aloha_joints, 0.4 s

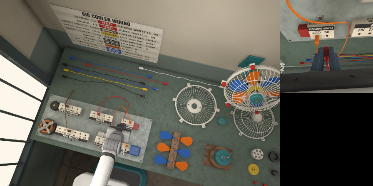R joints -1 -10 134 -4 24 3, 472 3 110, 54 -1 -84, -1 100 -2, 11. Torso joints 353. Base. Camera 359 -116 1255, 26 6 -96, 24 -97 0
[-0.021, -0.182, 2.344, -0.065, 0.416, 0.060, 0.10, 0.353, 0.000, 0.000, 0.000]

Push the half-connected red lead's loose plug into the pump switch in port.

[-0.017, -0.136, 2.387, -0.054, 0.331, 0.082, 0.00, 0.353, 0.000, 0.000, 0.000]
